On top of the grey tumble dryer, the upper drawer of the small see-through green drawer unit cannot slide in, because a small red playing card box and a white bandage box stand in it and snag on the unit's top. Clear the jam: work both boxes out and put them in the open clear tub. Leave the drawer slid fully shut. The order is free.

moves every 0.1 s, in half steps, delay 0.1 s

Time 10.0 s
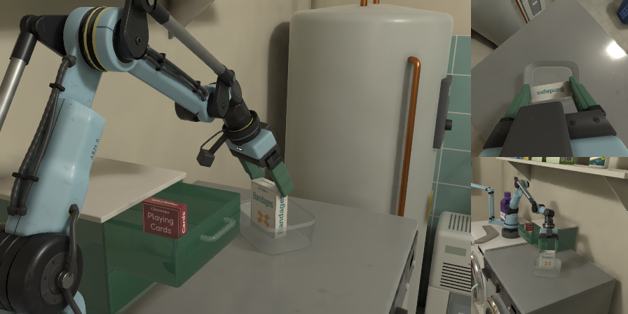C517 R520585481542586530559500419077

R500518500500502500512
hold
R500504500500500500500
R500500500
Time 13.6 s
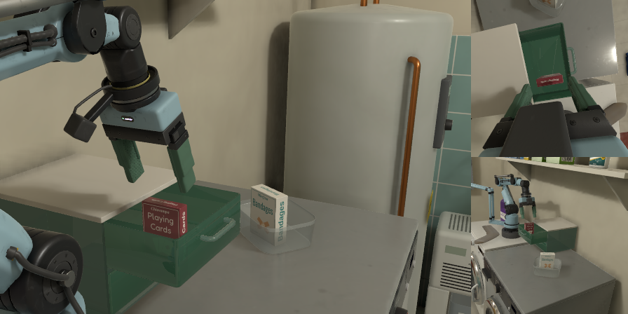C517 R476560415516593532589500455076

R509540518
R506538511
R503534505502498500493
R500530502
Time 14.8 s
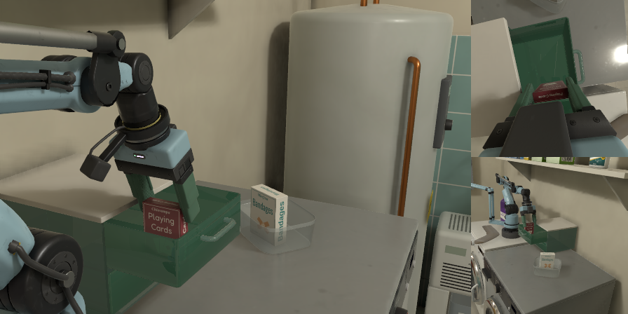C517 R478571418516593533590500456064

R500486500
R500468500
R500448500
R502434502
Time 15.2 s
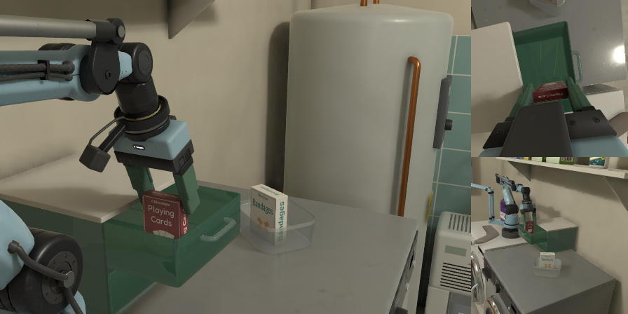C517 R478565418516593533590500456064

R508424512500502500500
R519422528500506500500
R538444556500510500500
R554472579500514500500
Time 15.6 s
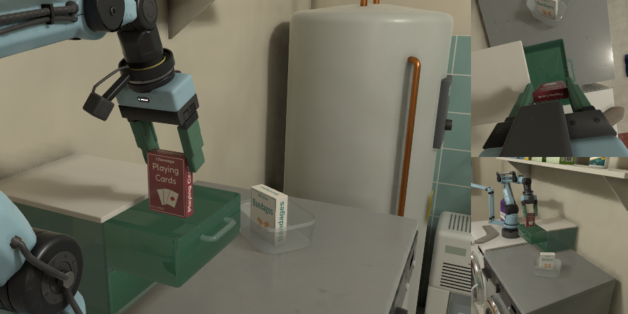C517 R482551424517593531588500452064

R564490593500516500500
R564494595500518500500
R564496595502518498500
R566496596502518498500
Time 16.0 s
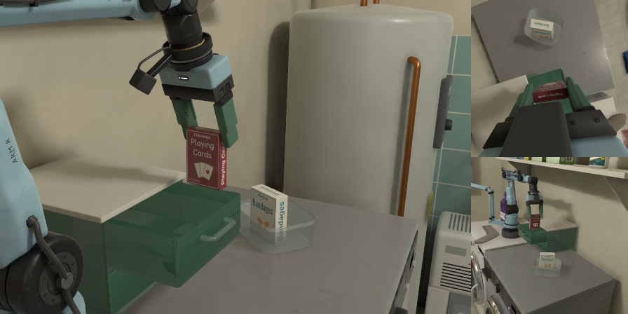C517 R495549443521593529581500442064

R566496594500518500500
R564494593500516500500
R564494595502516498500
R564494593502516498500
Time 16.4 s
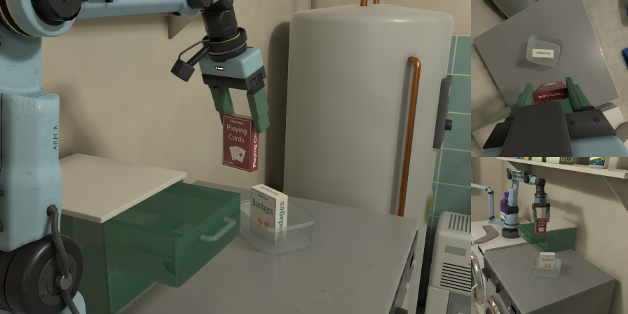C517 R509548463524593526574500433064

R561494589500516500500
R557496586500516500500
R552514579502514498500
R546540570502510498500
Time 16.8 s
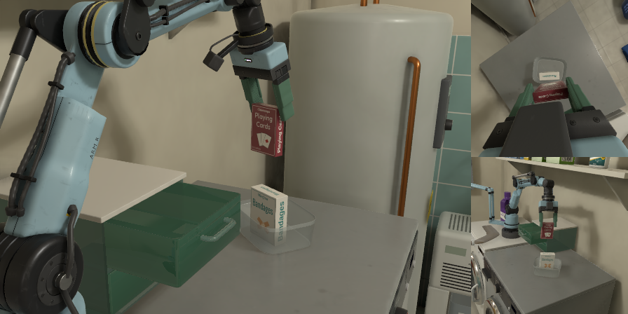C517 R521548481527594523566500425064

R534562555502506498500
R521576541
R511572527
R507554518
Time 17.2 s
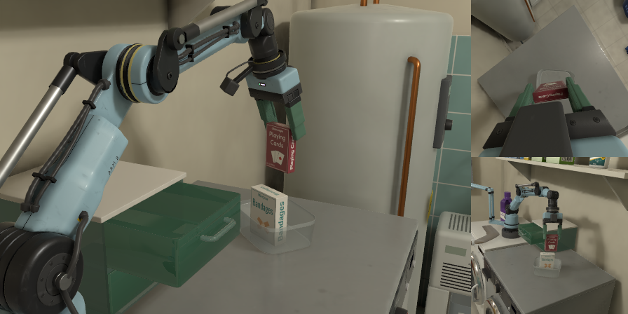C517 R526563490528593523564500423064

R504532509
R501512504
hold
hold
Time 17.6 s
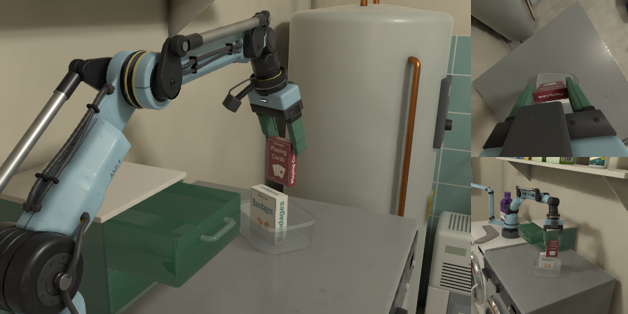C517 R527567491528593523564500423064

hold
R498518498
R498540498
R500556498
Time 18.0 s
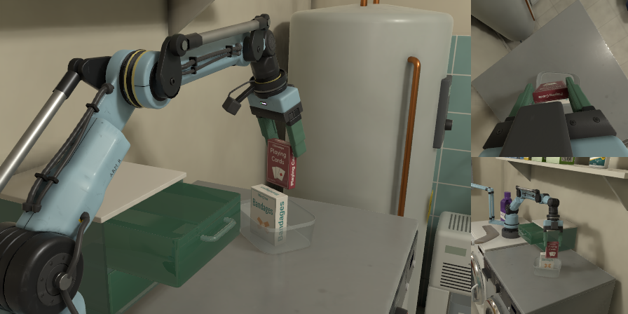C517 R527571491528593524564500423064

R500566500498500502500
R500570500
R500568500
R500554500
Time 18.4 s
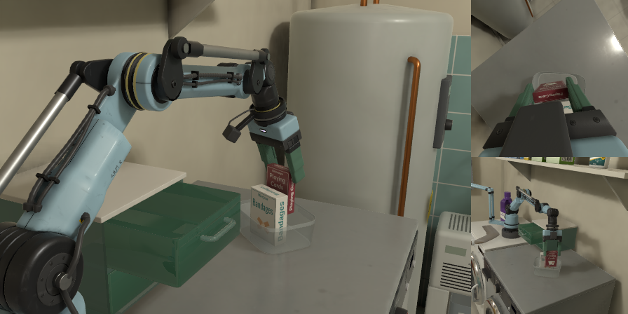C517 R527585491527593523564500423064

R500542500
R498532500
R498524500500500500510
R500512500
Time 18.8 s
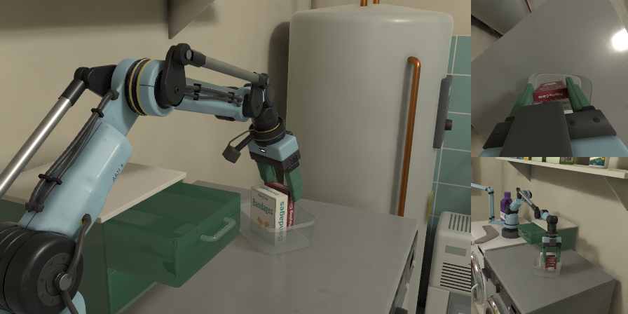C517 R527592491527593523564500423064

hold
R500500500
hold
hold
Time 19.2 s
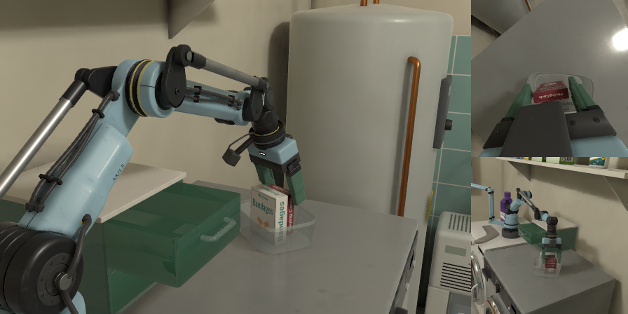C517 R527593491527593523564500423074

R500484500
R500464500
R501442496500498500500
R498430487500496500493
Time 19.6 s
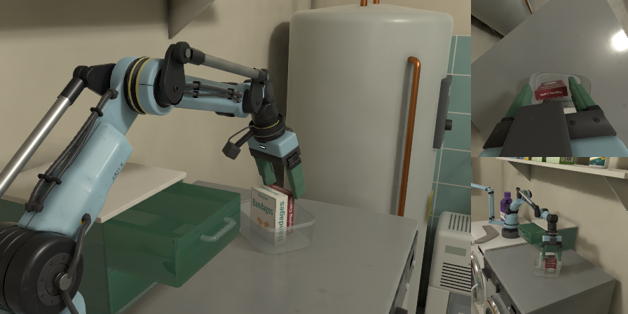C517 R527586491527593523564500423074

R494434458502492498500
R487448428505486497500
R483472405505482497500
R481490395505480497493
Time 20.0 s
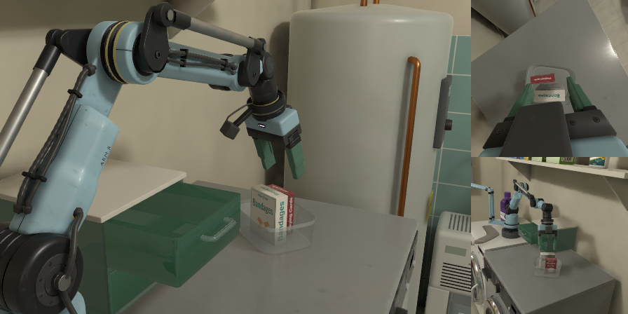C517 R524575478527592528571501430067

R480498388505480497500
R480500388505480497493
R480500390505478497500
R480500390505478497493
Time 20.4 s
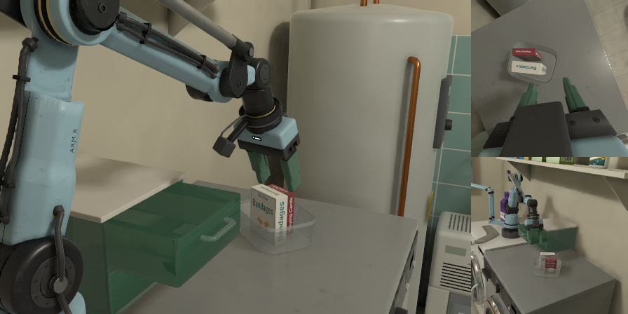C517 R520575455525590536581501441053

R480500390505480497500
R480500388505480497493
R480500388503478496500
R480500390503478496493
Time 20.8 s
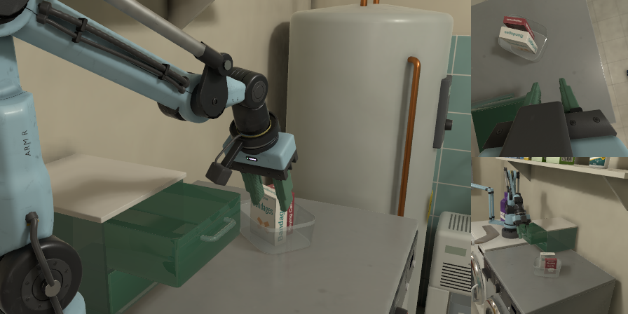C517 R515575432521588543589501454039

R480502390505478497500
R479506394505480497493
R476520422502484498500
R470532454500490498493
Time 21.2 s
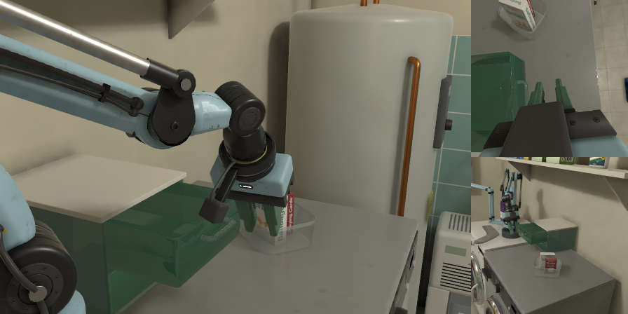C517 R510577411517586549594500467025

R466524488500494500500
R464510506500498500493
R478500510
R491500504500500500496
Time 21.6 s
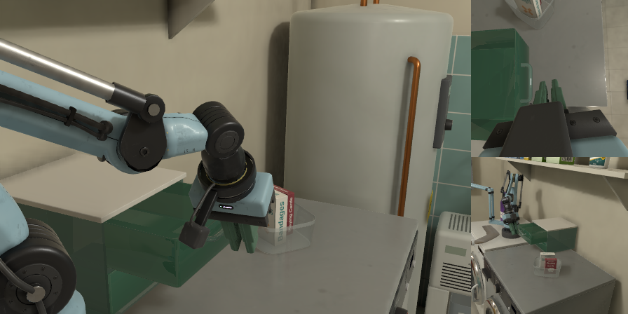C517 R504580411516586549595500469011

hold
R500500500500500500497
hold
hold
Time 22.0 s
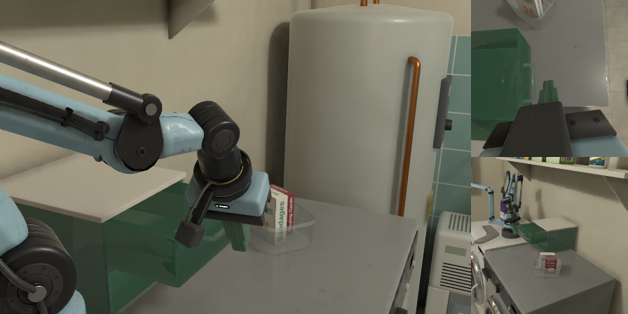C517 R504580411516586549595500469000

R484500507
R466500516
R451500523
R444500528500500502500
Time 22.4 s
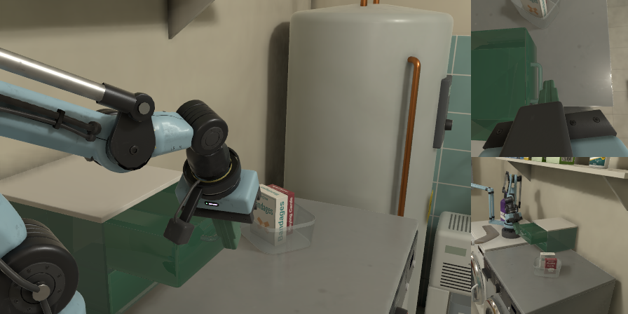C517 R499580413516586549595500469000

R440500529
R437498531
R438500529
R438500529
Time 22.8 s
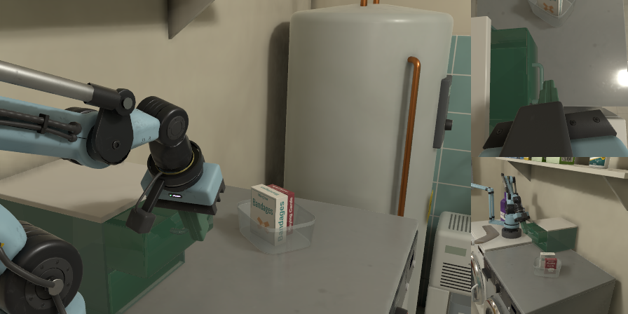C517 R485580420516586549595500469000

R447500525
R455500522
R466500516
R475500512
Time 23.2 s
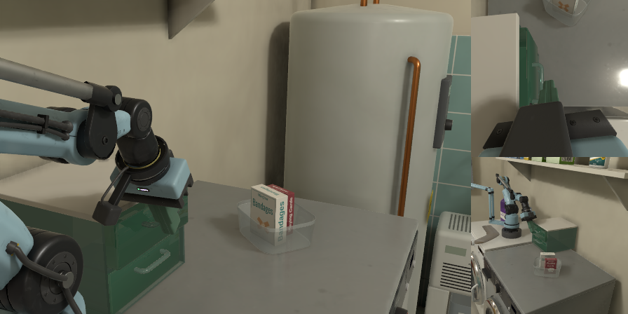C517 R476580424516586549595500469000

R480500509
R482500509
R489500506
hold
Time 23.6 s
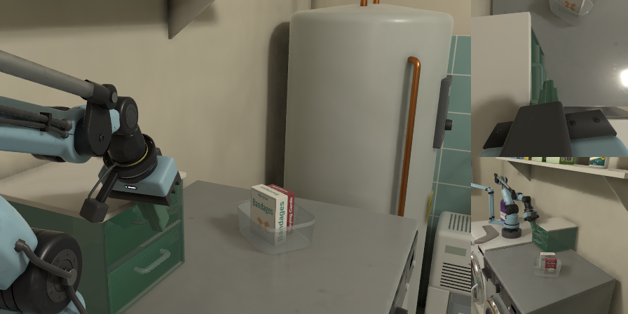C517 R472580426516586549595500469000

hold
R505486497
R511472494
R518460491
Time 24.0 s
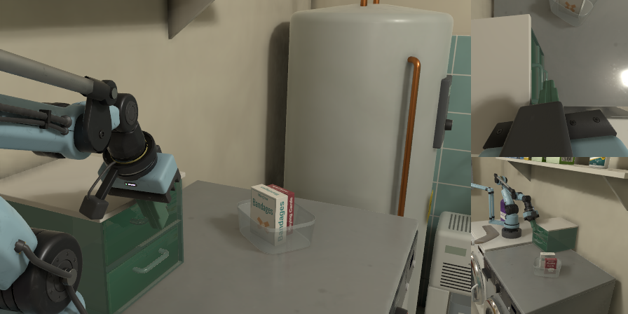C517 R473577426515586549595500469000

R522452490
R523448488
R519446487500500500540
R512442482500500498540
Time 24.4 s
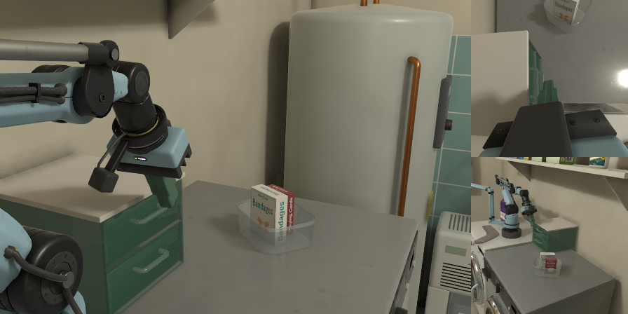C517 R477566423515586549595501470000

R504438478500500498540
R499448482500500500540
R496464487500500500540
R497482493500500500540
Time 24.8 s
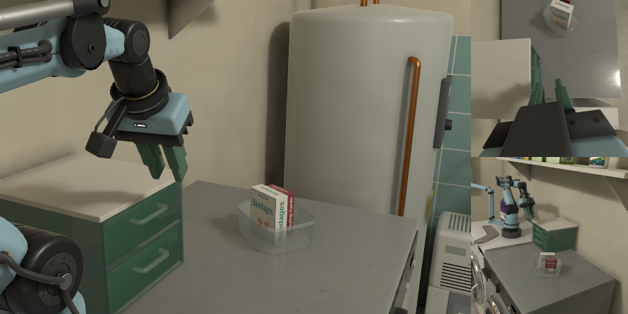C517 R477556419515586549595500470039

R498494498500500500540
R500500500500500500540
hold
hold
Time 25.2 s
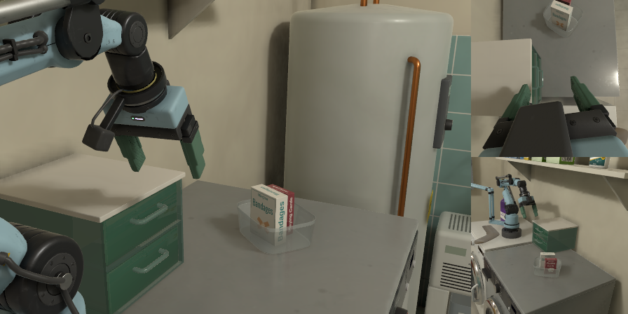C517 R477555419515586549595500470094

hold
hold
hold
hold
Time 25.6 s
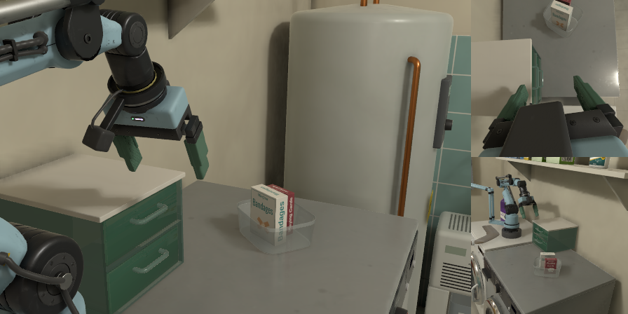C517 R477555419515586549595500470094

hold
hold
hold
hold
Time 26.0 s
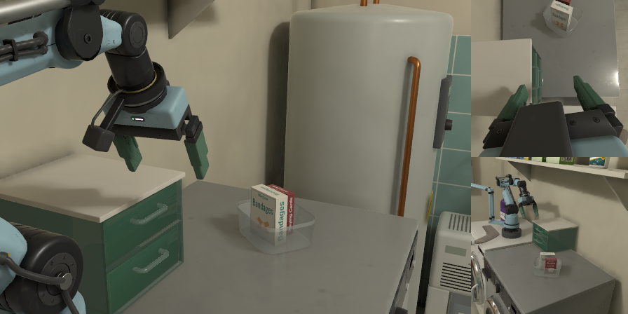C517 R477555419515586549595500470094

hold
hold
hold
hold
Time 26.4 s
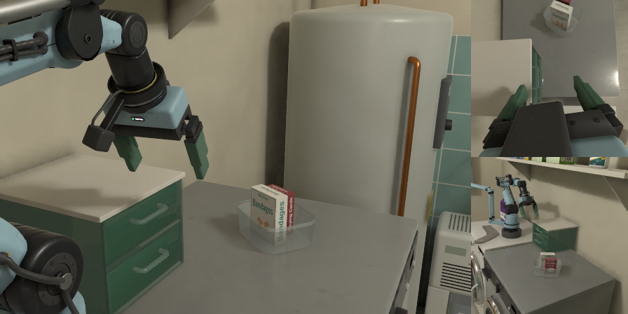C517 R477555419515586549595500470094

hold
hold
hold
hold
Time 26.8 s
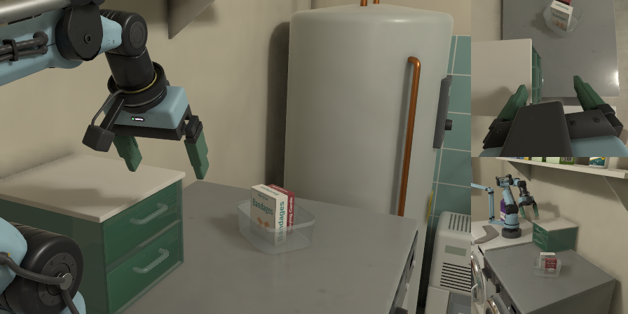C517 R477555419515586549595500470094

done
